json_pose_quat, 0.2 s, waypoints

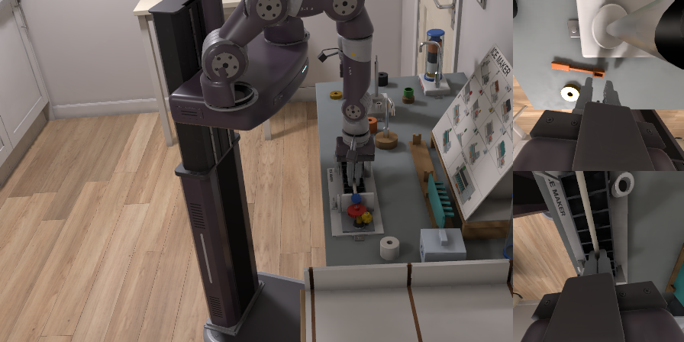R 319 -57 61, -5 -1 -100, 94 35 -5, 6. L 162 452 52, 0 0 -100, 16 -99 0, 24. Base. Camera 694 -1330 993, -38 74 -55, 91 39 -11
{"right": {"position": [0.319, -0.057, 0.061], "rotation": [0.019, -0.571, -0.821, 0.019], "gripper": 0.006}, "left": {"position": [0.162, 0.452, 0.052], "rotation": [0.002, 0.997, 0.080, 0.000], "gripper": 0.024}, "base": [0.000, 0.000, 0.000]}

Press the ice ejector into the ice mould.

{"right": {"position": [0.321, -0.055, 0.058], "rotation": [0.018, -0.570, -0.821, 0.018], "gripper": 0.000}}
